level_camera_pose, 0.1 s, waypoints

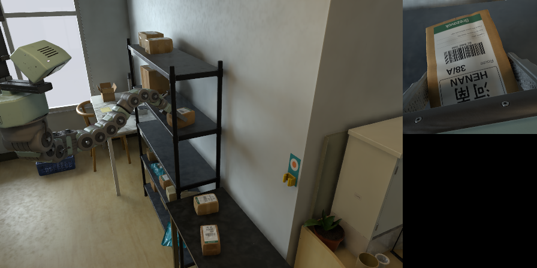R -139 673 1625, 57 68 45, 61 1 -79, 110. Base. Camera 1145, 0 44 90, 100 1 0
R465668656557568545561501421110 B500500500

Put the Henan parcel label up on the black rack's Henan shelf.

R453662648560564548563500422110
